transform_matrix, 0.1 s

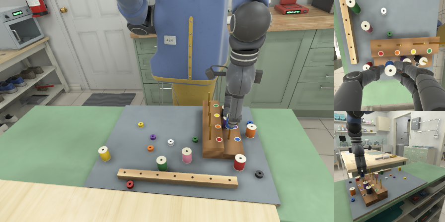R 612 285 135, -3 -2 -100, -100 -6 3, 19, tips 0 -21 176, 15 20 178, -15 19 178. Camera 1080 272 509, -73 -30 -61, -32 94 -9
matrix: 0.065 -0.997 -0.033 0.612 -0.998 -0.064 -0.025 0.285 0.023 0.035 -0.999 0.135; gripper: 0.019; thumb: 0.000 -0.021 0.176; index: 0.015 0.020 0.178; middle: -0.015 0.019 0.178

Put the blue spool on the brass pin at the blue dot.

matrix: 0.065 -0.997 -0.032 0.612 -0.998 -0.064 -0.025 0.285 0.022 0.034 -0.999 0.132; gripper: 0.003; thumb: 0.000 -0.010 0.172; index: 0.015 0.009 0.175; middle: -0.015 0.011 0.175
